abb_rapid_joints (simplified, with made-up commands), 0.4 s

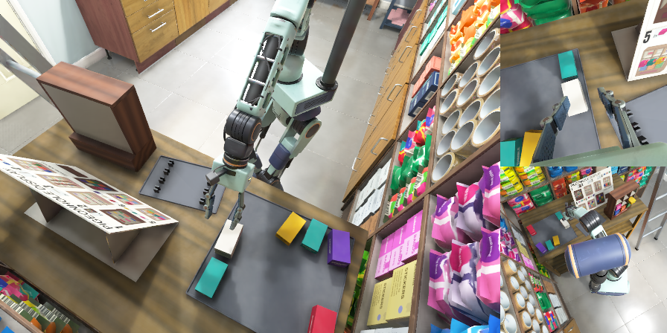R joints -48 38 -12 96 14 20 -6, 540 407 970, 37 26 -89, 57 -82 -1, 67. Torso joints 398. Base. Camera 669 684 1656, -35 -46 -82, -85 52 7
MoveAbsJ [-47.9,38.4,-11.6,95.6,14.2,20.1,-6.4], v10, fine, tool0;
g_MoveTo 67.1;
Set_torso [397.6];
Set_base [0.0,0.0,0.0];

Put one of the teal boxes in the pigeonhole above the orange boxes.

MoveAbsJ [-51.1,48.6,-13.5,81.0,13.9,23.5,-1.6], v200, fine, tool0;
Set_base [0.0,-0.1,0.0];
